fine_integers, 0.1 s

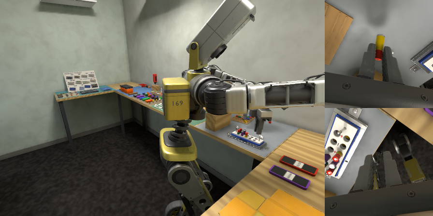R 330 -50 120, 1 0 -100, -21 -98 0, 16. L 426 228 67, -11 -11 -99, -47 -87 15, 12. Base. Camera -160 -718 498, 4 94 -33, 100 -6 -4
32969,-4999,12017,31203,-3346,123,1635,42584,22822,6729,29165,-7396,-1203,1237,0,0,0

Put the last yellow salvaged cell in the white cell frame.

32978,-4984,12019,31206,-3352,122,1635,41580,19561,6923,29548,-6507,-3359,37,-18,-2,-4
